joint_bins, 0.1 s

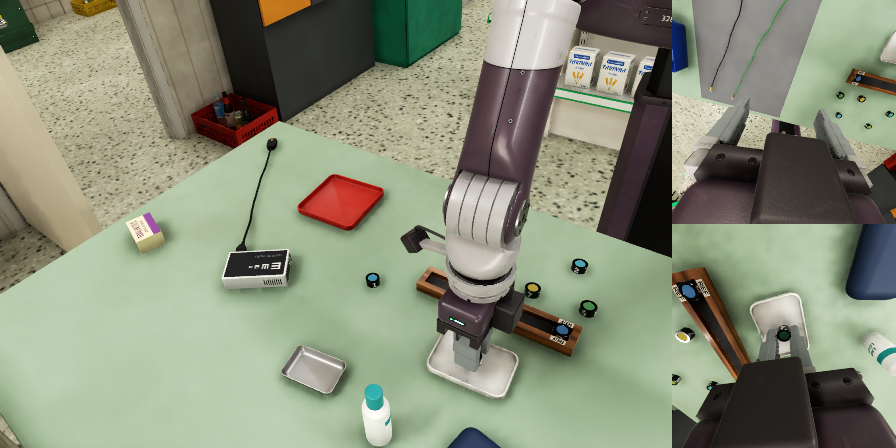R joints -1 66 27 56 0 31 -86, 533 -178 853, 0 0 -100, 100 -5 0, 20. L joints -12 26 24 105 0 25 13, 412 111 1036, 0 0 -100, 0 -100 0, 94. Torso joints 848. Camera 894 -63 1381, -59 -49 -64, -55 83 -12

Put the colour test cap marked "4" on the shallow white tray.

128 129 128 128 128 128 128 37 128 128 128 128 128 128 128 255 128
